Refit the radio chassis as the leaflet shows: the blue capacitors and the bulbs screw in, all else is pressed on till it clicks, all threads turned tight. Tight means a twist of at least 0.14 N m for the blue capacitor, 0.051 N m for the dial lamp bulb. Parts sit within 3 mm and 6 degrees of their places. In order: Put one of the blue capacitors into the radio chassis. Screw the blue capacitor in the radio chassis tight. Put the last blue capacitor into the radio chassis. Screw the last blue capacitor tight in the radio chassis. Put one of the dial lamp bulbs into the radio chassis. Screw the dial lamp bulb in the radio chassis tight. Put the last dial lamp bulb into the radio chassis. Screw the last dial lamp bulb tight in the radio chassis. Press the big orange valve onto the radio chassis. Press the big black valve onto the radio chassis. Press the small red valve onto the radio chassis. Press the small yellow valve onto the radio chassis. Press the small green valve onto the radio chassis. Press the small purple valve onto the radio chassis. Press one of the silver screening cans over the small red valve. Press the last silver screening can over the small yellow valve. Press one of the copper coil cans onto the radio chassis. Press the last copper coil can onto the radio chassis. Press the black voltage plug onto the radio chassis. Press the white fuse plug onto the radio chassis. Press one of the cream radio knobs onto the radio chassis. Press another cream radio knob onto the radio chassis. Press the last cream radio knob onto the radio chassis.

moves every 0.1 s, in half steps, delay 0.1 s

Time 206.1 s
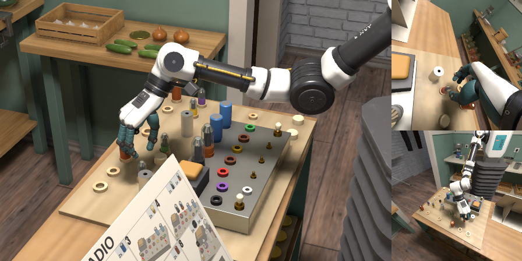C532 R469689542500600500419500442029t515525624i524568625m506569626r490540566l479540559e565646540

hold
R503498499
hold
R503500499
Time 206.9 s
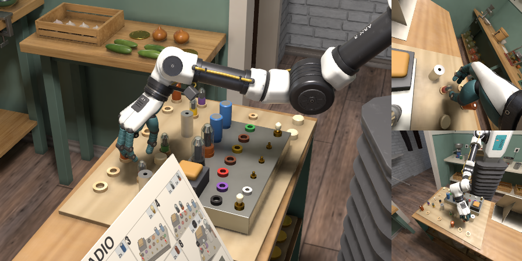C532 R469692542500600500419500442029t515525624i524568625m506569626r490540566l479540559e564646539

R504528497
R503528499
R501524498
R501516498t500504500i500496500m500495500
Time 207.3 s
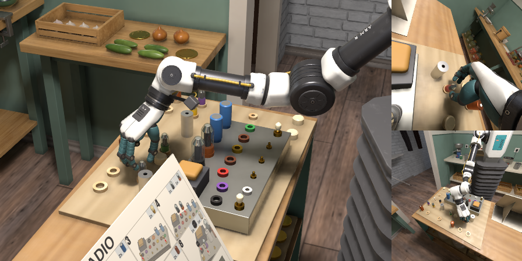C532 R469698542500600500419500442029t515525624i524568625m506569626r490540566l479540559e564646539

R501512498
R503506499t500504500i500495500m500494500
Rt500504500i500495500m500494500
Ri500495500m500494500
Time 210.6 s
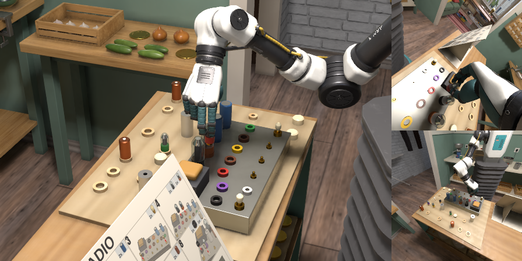C532 R513669531499600501485501401012t516532624i524561626m506558625r490543556l478542551e586652557

R532566503498484499500
R516558499
R505540498
R501526498
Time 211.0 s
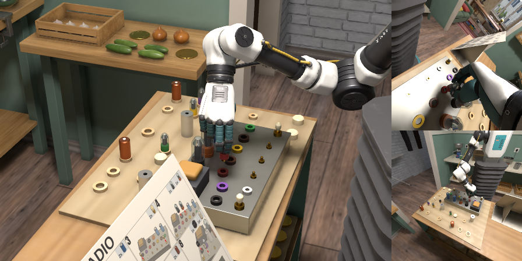C532 R517680532499600500492500400012t516532624i524561626m506558625r490543556l478542551e591654556

R501512498
hold
R501498498
hold
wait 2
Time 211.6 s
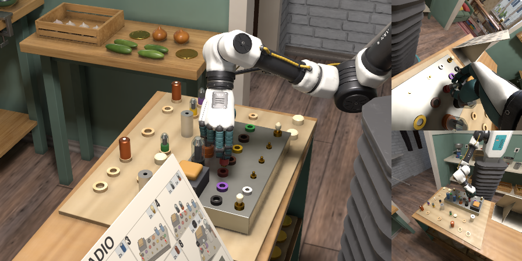C532 R517683532499600500492500400012t516532624i524561626m506558625r490543556l478542551e592654555

hold
R499498497
R499498497500498500500
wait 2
R499504497499500497500t501519494i498488496
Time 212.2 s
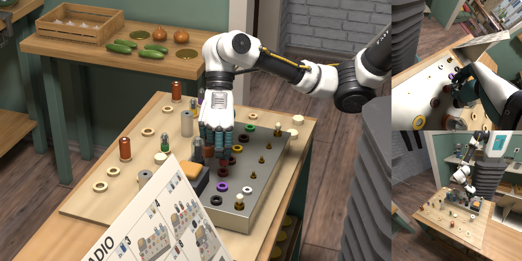C532 R517683532500600500493500400012t516532624i524561626m506558625r490543556l478542551e592655555

R496512495497500496500t502525490i498485494m500490495
R496516495496500495500t502526490i498484494m500489495
R497514496t503527489i497483493m499487494
R499512497m499487494
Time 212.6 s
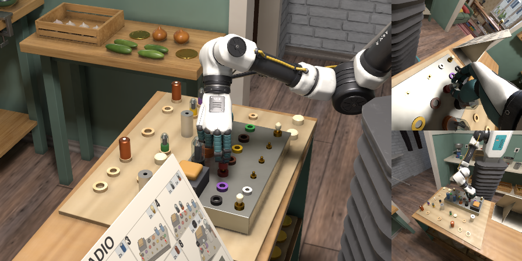C532 R516686531502600498493498400011t515533624i525560625m506558625r490543556l478542551e590655553

R501510498t502519493i497487495m500491496
R501514498t503520493
R503518499t503523492i497485495m500490496
R503522499t504526490i497485494m499489495
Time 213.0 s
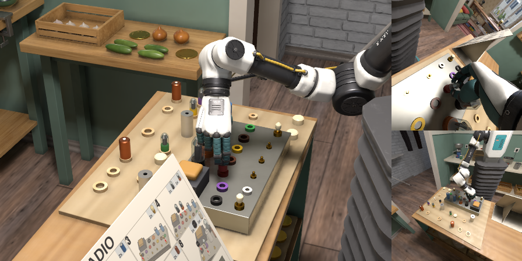C532 R516687531501600498493498400011t515532624i525560625m507557625r490543556l478542551e590655553

R504524500t504527489i496484494m499488494
R504528500i497485495m499487493
R502524501
R502526501
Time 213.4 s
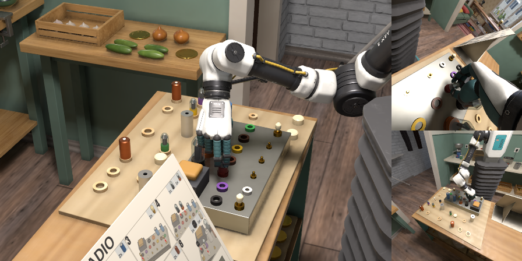C532 R516689531501600498493498400010t515533624i525560626m506557625r490543556l478542551e591655552

hold
hold
R504518497
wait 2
R504512497
R504504497
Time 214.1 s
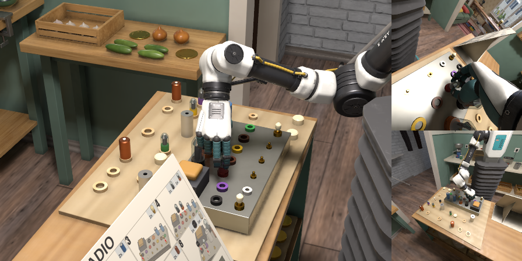C532 R516689532501600498493498400009t515534623i526561626m506555624r490543556l478542551e591655552

R504498497
R504494497
R504492497
R504490497
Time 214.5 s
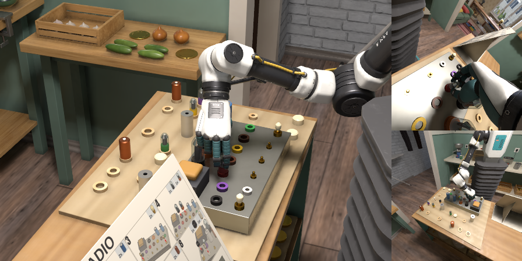C532 R516689532502600498492498400009t515534623i526561626m506555624r490543556l478542551e591655552

hold
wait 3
R502494496t502519493i496487495m500491495
Rt501507498i499496499m500497499
Rt500499500i500501500m500501500
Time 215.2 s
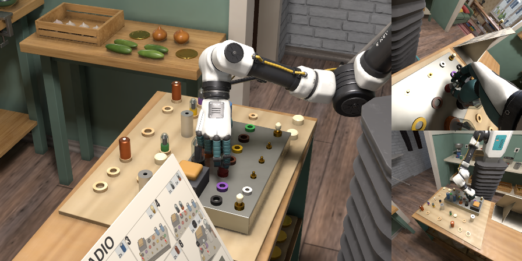C532 R516689531502600498492498400010t515534623i526562626m506556625r490543556l478542551e591655552

Rt500497500i500503500m500503500
Rt500495500i500505500m500505500
Rt500492500i499508499m500512500r500498504l501498503
Ri499504499r500499503l500499503
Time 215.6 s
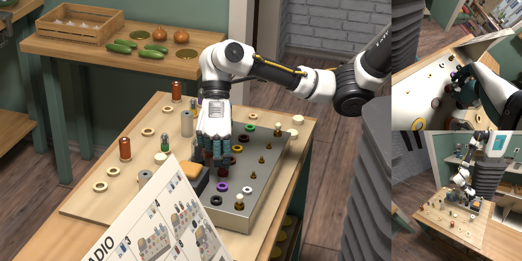C532 R516688531502600498493498400021t515528624i526567626m506562625r490543557l478542551e591655552

Rt500498500i498501499m500506500r500498507l500499504
Rr500500504l500499502
R501490498i499499500r500500504l501497504
R501480498r500500502l501499504
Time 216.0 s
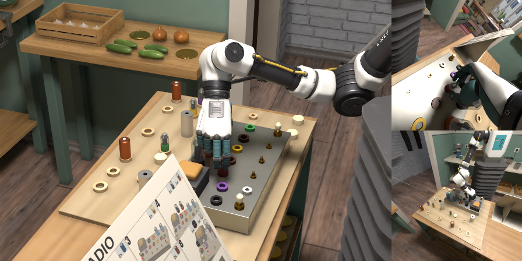C532 R516688531502600498493498400028t515526624i524569625m506568625r490541562l478540555e591655552

R500462500500502500500r500500502
R499448506500504500500t500500501r500500502l500500502
R496436521500508500500r500499501l500500501
R493430539500516500500r500499501
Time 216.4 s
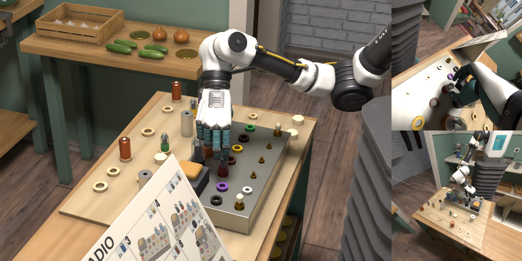C532 R516679533502600498490498401027t515526625i524568625m506568625r490541565l479539559e590653558

R490438567501528498500
R485456591500538500500
R483478608502544501500
R480494613502548501500
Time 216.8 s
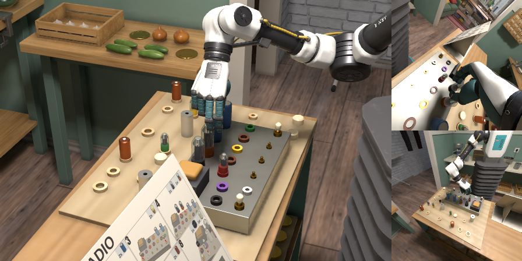C532 R513671550502600498468499405027t515526625i524568625m506568625r490540566l479539560e594640577

R481508612502548501500
R479516611502548501500
R479522611502546501500
R479528611502546501500
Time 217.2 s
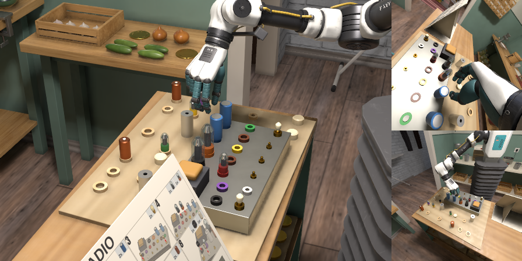C532 R509673569501600498442499418027t515526625i524568625m506568625r490540566l479539560e599631586

R479530611502546501500
R481532612502546501500
R480530609502546501500
R480530604504544502500
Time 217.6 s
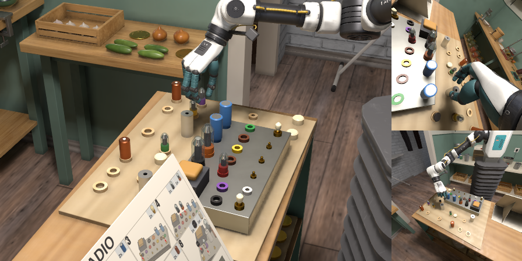C532 R505679591501600498420499440027t515526625i524568625m506568625r490540566l479539560e600627589

R482530596504542500500
R486530585503536499500
R488526568503530499500
R490522551502522501500
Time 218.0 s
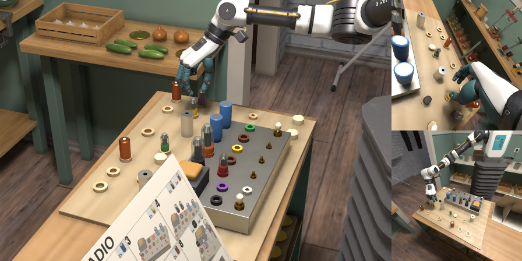C532 R501685610500600499407500464027t515526625i524568625m506568625r490540566l479539560e595628587

R492518532502516501500
R495514518502510501500
hold
R503500499
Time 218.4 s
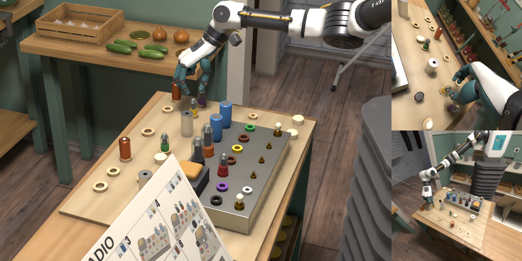C532 R500689617500600499404500473027t515526625i524568625m506568625r490540566l479539560e590630585

hold
hold
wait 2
R501502498
R499510497
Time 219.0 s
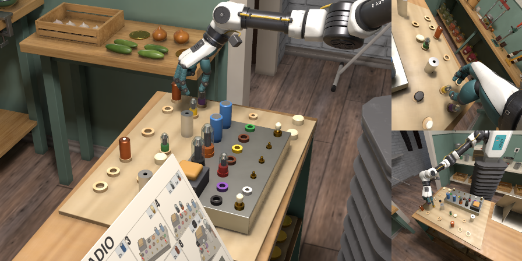C532 R500689617500600500404500473027t515526625i524568625m506568625r490540566l479539560e590630585

R499518497
R499522497
R499526497501500498500
R499528497
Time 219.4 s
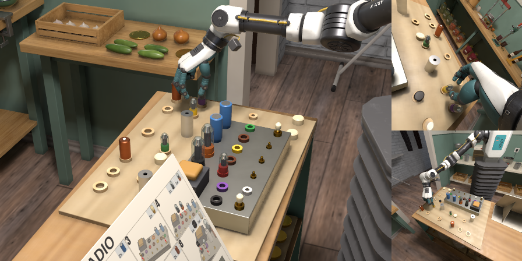C532 R499694617500600500404500473027t515526625i524568625m506568625r490540566l479539560e587631582

R500526496
R504520497t500506500i500495500m501496501
R504514497
R504508497t500506500i500495500m500495500
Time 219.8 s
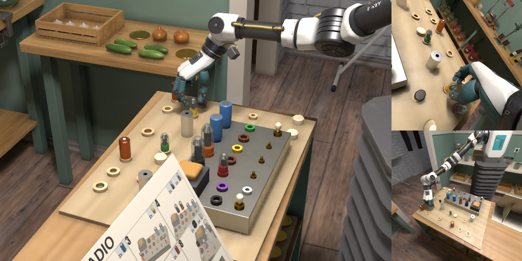C532 R499699617501600500404501473025t515527625i524567626m506567625r490540566l479539560e585632580

R502502496t500506500i500494500m500494500
Rt500501500m500494500
Ri500500499m500494500
Rt500506498i499497499m500498499
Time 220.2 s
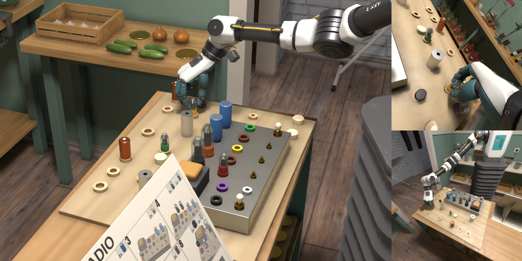C532 R499700617501600500404501473015t515531625i524562626m507560626r490540566l479539560e584632579

Rt501514496i499494498m500497498r500500499l500500499
Rt502517495i499492498m500496497r500500497l501500497
Rm499494497
Rt502514496r500500497
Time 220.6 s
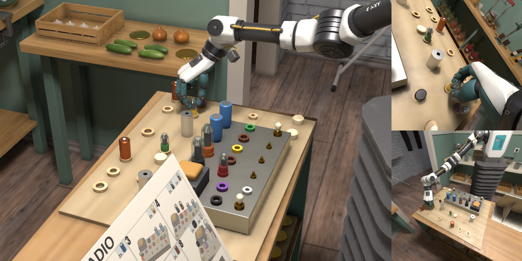C532 R499700617501600500404501473013t515533625i524562626m507560626r490540565l479539558e584632579

Ri498492498r500500497l501500497
R504496497m500495498
Rt502514496i498491498r500500497
Rt502515496r500500497l500500498
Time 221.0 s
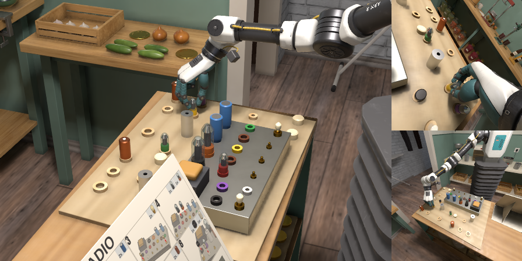C532 R499700617501600500404501473012t515533625i524562626m506559625r490540561l480539555e584632580

hold
Ri498490497r500501498l500501498
Rt502515495
R502492496t502516495m500494498r499501499l500501499
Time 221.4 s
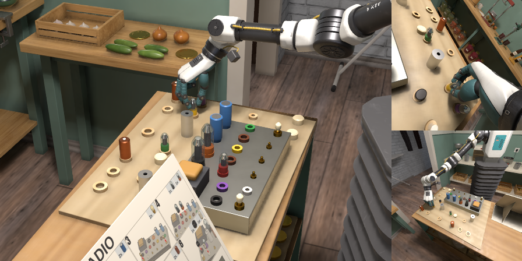C532 R499700617501600500404501473012t515533625i524562626m506559625r491540558l479540552e584632580

R502484496m500494497r499501499
R503472495i498489496l500501499
R502460492r500501499l500501499
R501450480500504500500r500501499
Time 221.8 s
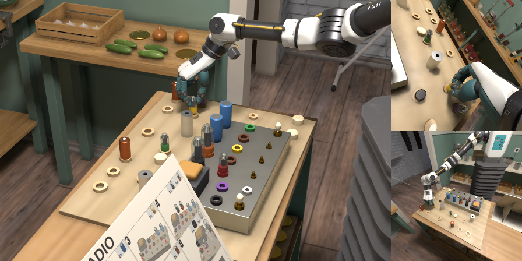C532 R499697617501600500404501473012t515533625i524562626m506559625r490541557l479541551e585632581

R502442465500508500500
R504438444500512500500
R506436427500514500500t502517494r500501500
R510438411499518502500t502519493i498488496m500493497
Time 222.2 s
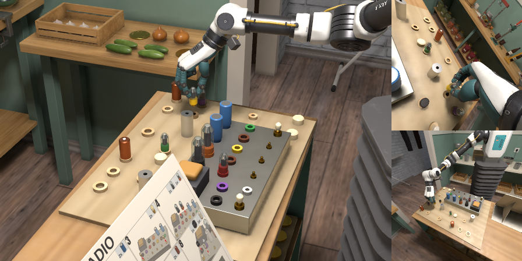C532 R500687610501600500402501479012t515533625i524562626m506559625r490542556l478541551e594631585

R516440403499520502500
R524442397498522499500
R528444397498522499500t503518494
R534448398498524499500
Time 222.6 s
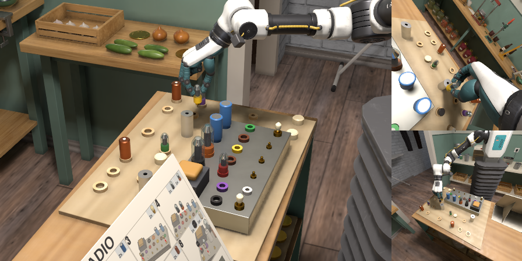C532 R504674589500600500400500494012t514534625i524562626m506559625r490543556l478541551e608628590

R542452400500524500500
R551460400498526499500
R559470402498524499500
R565490410498524499500
